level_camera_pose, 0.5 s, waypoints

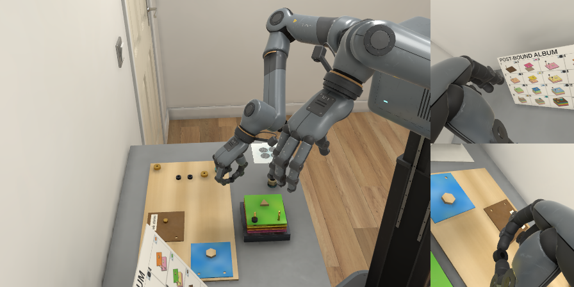R 20 873 1045, 1 100 -1, -90 1 -43, 5, tips 17 30 107, 25 58 109, 6 45 63, -14 43 56. L 140 491 635, 0 100 0, 79 0 61, 96, tips 17 13 122, 29 -106 123, 6 -107 125, -18 -107 121. Base. Camera 1858, -2 58 82, 100 3 0
R505718511501600499410501457005t500500500i500500500m500500500r500500500 L535623409500600500579500561096t500500500i500500500m500500500r500500500 B500500500

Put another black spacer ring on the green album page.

R538721488502600499415501447000t501505498i500494497
